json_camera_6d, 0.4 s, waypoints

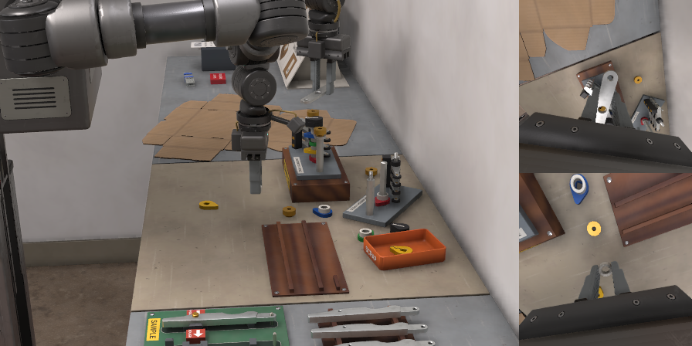R -7 24 1727, 2 93 37, -6 37 -93, 22. L 142 -191 1938, 2 93 37, 87 16 -46, 23. Base. Camera 730, -2 -93 -37
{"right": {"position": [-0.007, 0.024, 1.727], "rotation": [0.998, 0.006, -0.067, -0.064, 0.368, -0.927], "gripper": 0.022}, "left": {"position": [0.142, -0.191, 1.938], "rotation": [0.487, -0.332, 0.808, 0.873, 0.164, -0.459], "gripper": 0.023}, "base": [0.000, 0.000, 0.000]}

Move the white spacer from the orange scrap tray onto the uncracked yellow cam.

{"right": {"position": [-0.004, 0.025, 1.727], "rotation": [0.998, 0.009, -0.067, -0.065, 0.369, -0.927], "gripper": 0.017}, "left": {"position": [0.145, -0.189, 1.937], "rotation": [0.487, -0.331, 0.808, 0.873, 0.166, -0.458], "gripper": 0.013}, "base": [-0.045, 0.000, 0.022]}
